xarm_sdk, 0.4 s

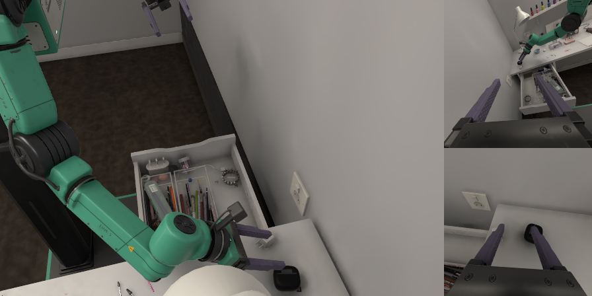R 464 -478 171, 79 3 -61, 4 -100 0, 60. L 372 72 408, 14 -94 -29, -95 -4 -32, 80. Camera 295 -789 820, 16 68 -72, 97 -24 -2
right.set_servo_cartesian([463.9, -478.0, 171.5, 179.7, -52.7, 2.4])
right.set_gripper_position(637)
left.set_servo_cartesian([372.4, 72.0, 408.3, -132.5, -64.1, -131.9])
left.set_gripper_position(850)

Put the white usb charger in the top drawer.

right.set_servo_cartesian([452.8, -448.6, 165.9, 180.2, -50.6, 18.9])
left.set_servo_cartesian([372.3, 71.8, 408.2, -132.4, -64.1, -132.0])
